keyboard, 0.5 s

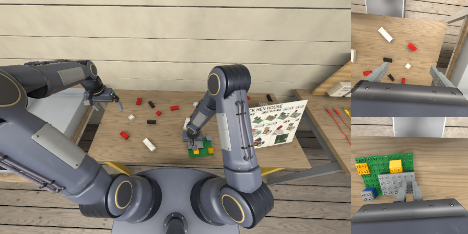R 96 785 324, 0 100 0, -100 0 -7, 14. L -333 527 402, 0 100 0, -100 0 2, 110. Base. Camera 835, 0 83 55, 100 0 0

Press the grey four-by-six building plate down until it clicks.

R> f4
